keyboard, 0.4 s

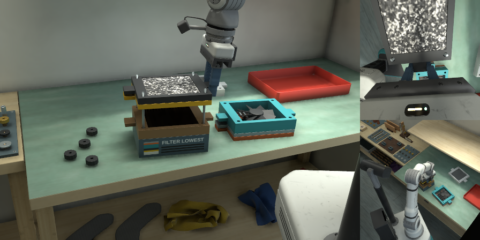R 84 360 903, -10 99 -3, -21 0 98, 32. Camera 1302, 1 45 90, 100 -3 0

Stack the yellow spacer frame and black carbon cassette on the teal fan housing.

> d8 r58 w2 x32
